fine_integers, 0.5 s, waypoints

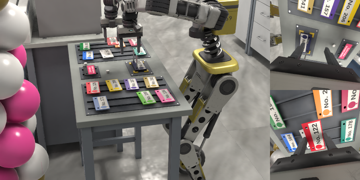R 428 -229 76, 0 0 -100, -100 1 0, 55. L 378 33 107, 0 0 -100, 100 -1 0, 67. Base. Camera 678 1692 765, -17 -87 -46, -98 20 -1
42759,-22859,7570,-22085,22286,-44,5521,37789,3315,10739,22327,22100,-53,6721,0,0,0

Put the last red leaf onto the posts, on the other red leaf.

34583,-5522,11054,-22081,22275,32,4820,52009,14321,7110,22486,21850,-11,6721,-3,1,2
